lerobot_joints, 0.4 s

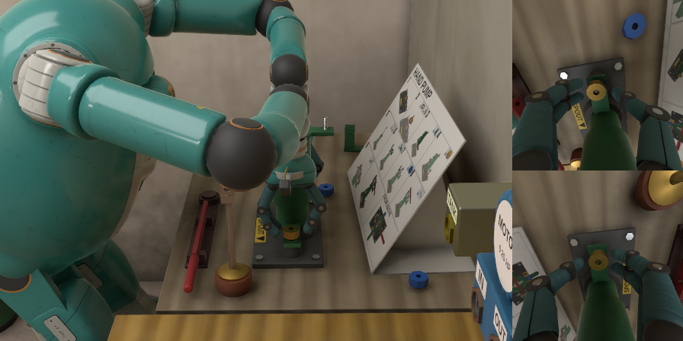R joints 91 54 -77 118 79 -82 -92, 406 -102 70, 1 0 -100, -100 5 -1, 40, tips 0 -29 145, 12 28 146, -12 28 146. L joints 92 47 -76 115 -102 86 76, 404 69 70, 1 1 -100, 98 -21 0, 40, tips 0 29 145, 12 -28 146, -12 -28 147. Torso joints 426. Base. Camera 437 -1281 757, -7 90 -44, 100 6 -4
{"right_j1.pos": 91.0, "right_j2.pos": 53.6, "right_j3.pos": -76.7, "right_j4.pos": 118.2, "right_j5.pos": 78.7, "right_j6.pos": -82.3, "right_j7.pos": -92.3, "right_grip.pos": 31, "right_thumb_x.pos": 0.0, "right_thumb_y.pos": -29.0, "right_thumb_z.pos": 145.1, "right_index_x.pos": 11.5, "right_index_y.pos": 27.8, "right_index_z.pos": 146.4, "right_middle_x.pos": -11.5, "right_middle_y.pos": 27.7, "right_middle_z.pos": 146.4, "left_j1.pos": 91.6, "left_j2.pos": 46.9, "left_j3.pos": -75.7, "left_j4.pos": 114.9, "left_j5.pos": -102.2, "left_j6.pos": 85.5, "left_j7.pos": 75.8, "left_grip.pos": 32, "left_thumb_x.pos": 0.0, "left_thumb_y.pos": 29.0, "left_thumb_z.pos": 145.1, "left_index_x.pos": 11.5, "left_index_y.pos": -28.3, "left_index_z.pos": 146.4, "left_middle_x.pos": -11.5, "left_middle_y.pos": -28.4, "left_middle_z.pos": 146.6, "t1.pos": 426.5, "forward.pos": 0.0, "left.pos": 0.0, "turn_left.pos": 0.0}

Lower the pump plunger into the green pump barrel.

{"right_j1.pos": 93.0, "right_j2.pos": 55.4, "right_j3.pos": -73.7, "right_j4.pos": 117.8, "right_j5.pos": 85.8, "right_j6.pos": -85.1, "right_j7.pos": -89.6, "right_grip.pos": 28, "right_thumb_x.pos": 0.0, "right_thumb_y.pos": -28.4, "right_thumb_z.pos": 145.0, "right_index_x.pos": 11.5, "right_index_y.pos": 26.4, "right_index_z.pos": 146.4, "right_middle_x.pos": -11.5, "right_middle_y.pos": 26.3, "right_middle_z.pos": 146.4, "left_j1.pos": 92.6, "left_j2.pos": 53.7, "left_j3.pos": -72.7, "left_j4.pos": 119.9, "left_j5.pos": -98.0, "left_j6.pos": 87.2, "left_j7.pos": 74.2, "left_grip.pos": 53, "left_thumb_x.pos": 0.0, "left_thumb_y.pos": 46.4, "left_thumb_z.pos": 145.1, "left_index_x.pos": 11.5, "left_index_y.pos": -45.6, "left_index_z.pos": 146.4, "left_middle_x.pos": -11.5, "left_middle_y.pos": -45.6, "left_middle_z.pos": 146.6, "t1.pos": 426.5, "forward.pos": -0.1, "left.pos": -0.1, "turn_left.pos": 0.0}
